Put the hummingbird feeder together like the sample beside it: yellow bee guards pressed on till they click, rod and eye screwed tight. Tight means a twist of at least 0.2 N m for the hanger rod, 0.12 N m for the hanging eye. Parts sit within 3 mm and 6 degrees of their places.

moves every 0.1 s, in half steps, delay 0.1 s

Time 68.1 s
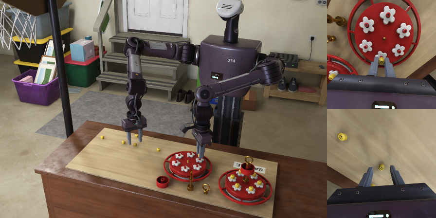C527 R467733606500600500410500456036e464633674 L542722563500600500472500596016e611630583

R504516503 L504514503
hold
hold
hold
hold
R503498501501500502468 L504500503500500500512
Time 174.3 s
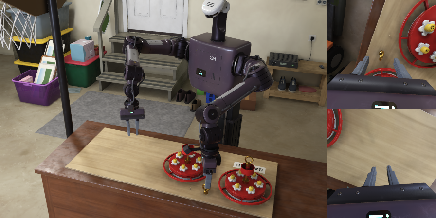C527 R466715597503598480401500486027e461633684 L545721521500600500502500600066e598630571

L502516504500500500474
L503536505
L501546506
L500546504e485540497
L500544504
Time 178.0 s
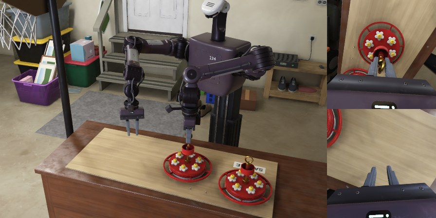C527 R466715597503598480401500486027e461633684 L528699560500600500507500600016e600612577

hold
L501506502
L501516502
L503518501
L503516501
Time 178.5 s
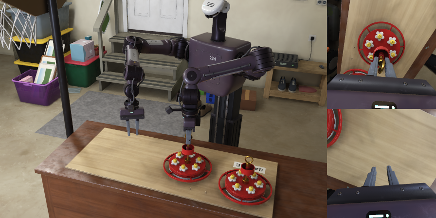C527 R466715597503598480401500486027e461633684 L528702560500600500507500600016e599614577

L502514504
L502510504
L502504504
hold
hold
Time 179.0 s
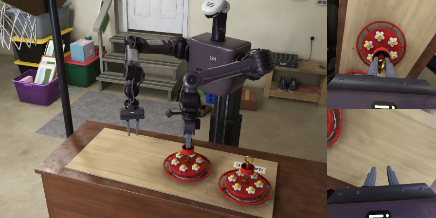C527 R466715597503598480401500486027e461633684 L528704560500600500507500600016e599615576

L501500502500518500500
L501500502500538500500
L501498502500566500500
L501498502500592500500e486480512
L501498502500604500500e487486509
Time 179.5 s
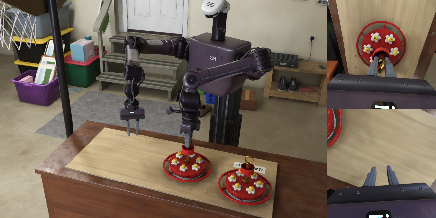C527 R466715597503598480401500486027e461633684 L528704560500600500553500585016e599612577

L501498502500608500500
L501498502500608500500e491502500
L501498502500606500500
L501498502500606500500e493504499
L501498502500606500500
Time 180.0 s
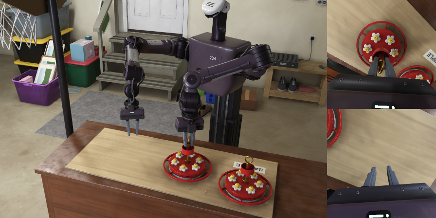C527 R466715597503598480401500486027e461633684 L528704560500600500600500500016e598611578

L501498502500606500500e494510497
L499498503500606500500
L499498503500608500500e493506499
L499498503500608500500
L499498503501606502500e495504498
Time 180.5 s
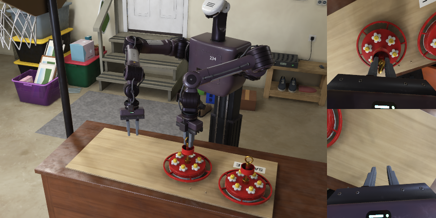C527 R466715597503598480401500486027e461633684 L529704560501600500553500415016e598611578

L500498504501606502500
L500498504500608500500e493504499
L498498505500608500500
L500498504500606500500e493506499
L500498504500606500500
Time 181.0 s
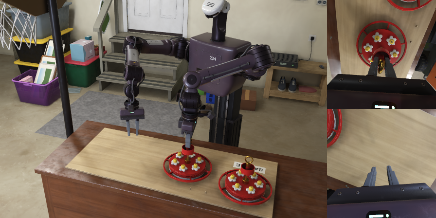C527 R466715596503598480401500486027e461633684 L529704560500600499456500410016e598611578

L500498504501606502500e492506497
L498498505500608500500
L500498504500608500500
L501498506500598500500
L501498506500562500500
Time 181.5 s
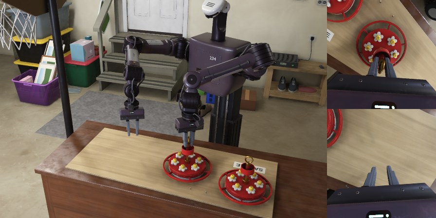C527 R466715596503598480401500486027e461633684 L528704559500600500401500488016e598609580

hold
hold
hold
L503498505500500500523
hold
hold
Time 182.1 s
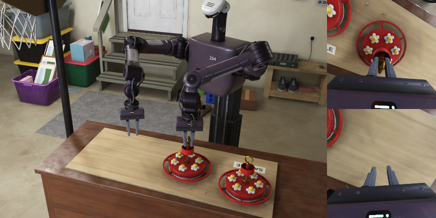C527 R466715596503598480401500486027e461633684 L528704560500600500400500498016e598608580

hold
hold
hold
L500500500500474500500
L501500502500432500500
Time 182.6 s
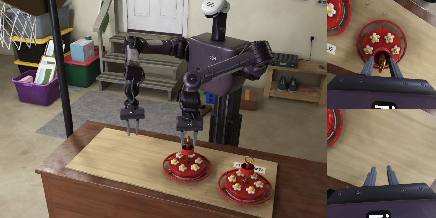C527 R466715597503598480401500486027e461633684 L528704560500600500400500490039e598608580

L504498503500406500500
L502498504500398500500
L501498502500396500500
L501500502500394500500
L502500504500394500500
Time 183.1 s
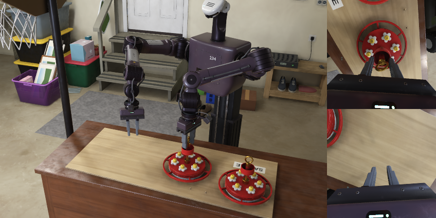C527 R466715597503598480401500486027e461633684 L528704560500600500450500413039e599615576

L502498504500396500500
L501498502500396500500e491504500
L501498502500396500500
L502498504498396501500e492500502
L504500503500396500500e492498502
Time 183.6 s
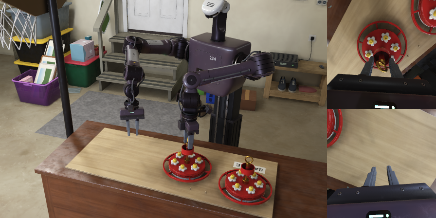C527 R466715597503598480401500486027e461633684 L528705560500600500546500411039e600617575

L501498502500396500500
L501498502500396500500e489500501
L501500502500396500500
L502498504500396500500e490498503
L504498503500394500500
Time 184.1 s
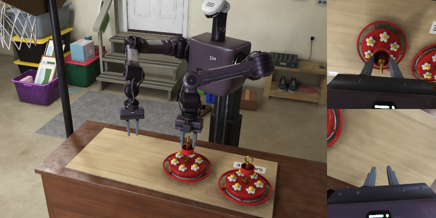C527 R466715597503598480401500486027e461633684 L528705560500600501599500490039e600617575

L502496504499396498500e489502501
L502500504499396498500e488498502
L499498503498396501500
L501498502500394500500e492500502
L502500504500394500500
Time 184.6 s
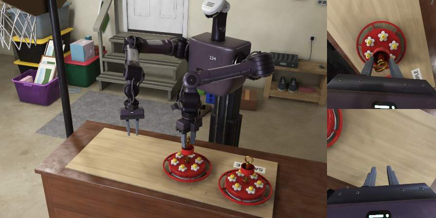C527 R466715597503598480401500486027e461633684 L528705560500600500563500578039e600617575

L501498502500396500500e490498503
L504500503500396500500
L502496504500396500500e491502500
L502498504500396500500e490498503
L499498503500396500500e491502500
